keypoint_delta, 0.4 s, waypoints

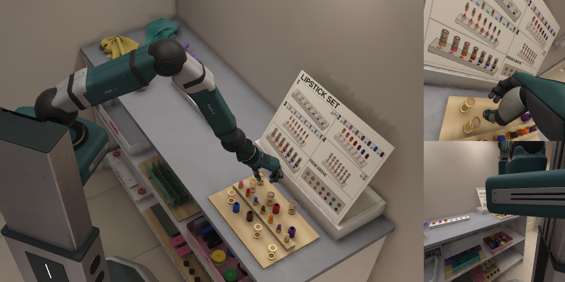R 195 1314 1136, 0 99 10, 100 0 -6, 25, tips 15 27 124, 24 67 125, 6 68 125. Base. Camera 1401, 1 71 70, 100 -1 0

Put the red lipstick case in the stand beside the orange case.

R536505421497500501505500491t500500500i500500500m500500500 B500500500
